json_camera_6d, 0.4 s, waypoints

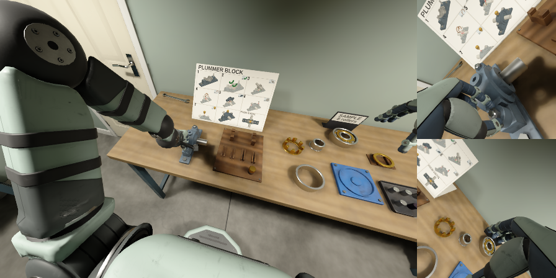R 442 -16 335, 0 62 79, 25 -76 60, 81, tips 13 -10 103, 18 89 104, 3 90 105, -11 90 102. L -104 30 627, 1 63 78, -9 78 -63, 7, tips 13 -25 104, 17 -52 105, 6 -37 53, -8 -35 48. Base. Head 14 52. Camera 597, 0 -62 -79
{"right": {"position": [0.442, -0.016, 0.335], "rotation": [-0.969, -0.193, 0.153, 0.246, -0.761, 0.600], "gripper": 0.081, "thumb": [0.013, -0.010, 0.103], "index": [0.018, 0.089, 0.104], "middle": [0.003, 0.090, 0.105], "ring": [-0.011, 0.090, 0.102]}, "left": {"position": [-0.104, 0.030, 0.627], "rotation": [0.996, 0.061, -0.060, -0.085, 0.775, -0.626], "gripper": 0.007, "thumb": [0.013, -0.025, 0.104], "index": [0.017, -0.052, 0.105], "middle": [0.006, -0.037, 0.053], "ring": [-0.008, -0.035, 0.048]}, "base": [0.000, 0.000, 0.000], "head": [0.248, 0.902]}

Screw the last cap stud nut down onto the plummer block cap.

{"right": {"position": [0.443, -0.016, 0.335], "rotation": [-0.969, -0.193, 0.152, 0.246, -0.761, 0.600], "gripper": 0.081, "thumb": [0.013, -0.010, 0.103], "index": [0.018, 0.089, 0.104], "middle": [0.003, 0.090, 0.105], "ring": [-0.011, 0.090, 0.102]}, "left": {"position": [-0.105, 0.031, 0.628], "rotation": [0.787, -0.481, 0.387, 0.618, 0.612, -0.493], "gripper": 0.000, "thumb": [0.016, -0.051, 0.093], "index": [0.017, -0.030, 0.094], "middle": [0.006, -0.037, 0.059], "ring": [-0.008, -0.034, 0.052]}, "base": [0.000, 0.000, 0.000], "head": [0.248, 0.902]}
